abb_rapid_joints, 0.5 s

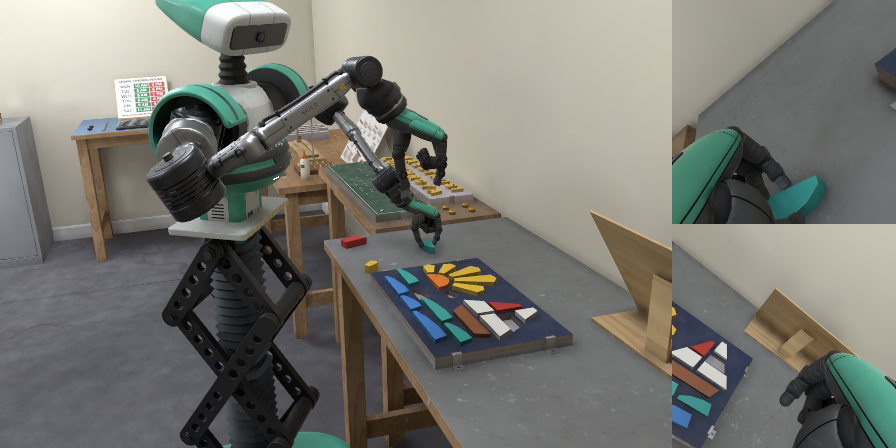R joints 72 69 -46 109 86 -80 8, 476 -262 1219, 1 0 -100, 87 49 1, 27, tips 15 18 125, 15 76 126, 7 44 74, -10 40 66, -21 39 60. L joints 41 81 -80 120 16 -59 101, 385 367 868, 3 1 -100, -86 -51 -4, 12, tips 15 -28 124, 15 -66 125, 7 -43 72, -10 -40 64, -21 -39 58. Torso joints 363. Base. Camera 665 -1371 1522, -28 90 -32, 96 28 -5
T_ROB_R: MoveAbsJ [72.5,68.6,-46.1,109.3,86.4,-79.8,7.9], vmax, fine, tool0;
T_ROB_R: g_MoveTo 26.7;
T_ROB_R: Set_thumb [15.2,18.0,124.5];
T_ROB_R: Set_index [15.1,75.8,125.7];
T_ROB_R: Set_middle [6.5,43.7,74.5];
T_ROB_R: Set_ring [-10.2,40.1,66.1];
T_ROB_R: Set_little [-21.3,39.5,59.7];
T_ROB_L: MoveAbsJ [41.1,81.4,-79.8,120.1,15.6,-58.8,100.5], vmax, fine, tool0;
T_ROB_L: g_MoveTo 11.7;
T_ROB_L: Set_thumb [15.1,-28.0,124.1];
T_ROB_L: Set_index [15.2,-66.0,125.2];
T_ROB_L: Set_middle [6.6,-43.3,72.2];
T_ROB_L: Set_ring [-10.2,-40.1,63.8];
T_ROB_L: Set_little [-21.4,-39.3,57.9];
Set_torso [362.7];
Set_base [0.0,0.0,0.0];

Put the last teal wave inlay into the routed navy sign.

T_ROB_R: MoveAbsJ [72.5,68.5,-46.1,109.2,86.3,-79.9,7.9], vmax, fine, tool0;
T_ROB_R: g_MoveTo 27.1;
T_ROB_R: Set_thumb [15.1,17.5,124.6];
T_ROB_R: Set_middle [6.6,43.7,74.1];
T_ROB_R: Set_ring [-10.3,40.4,65.8];
T_ROB_R: Set_little [-21.0,39.5,59.9];
T_ROB_L: MoveAbsJ [44.2,86.6,-76.5,126.8,23.4,-49.7,80.0], vmax, fine, tool0;
T_ROB_L: g_MoveTo 0.0;
T_ROB_L: Set_thumb [15.1,-31.0,123.1];
T_ROB_L: Set_index [15.2,-62.0,124.2];
T_ROB_L: Set_middle [6.6,-43.3,69.2];
T_ROB_L: Set_ring [-10.2,-41.1,61.8];
T_ROB_L: Set_little [-21.2,-39.3,56.0];
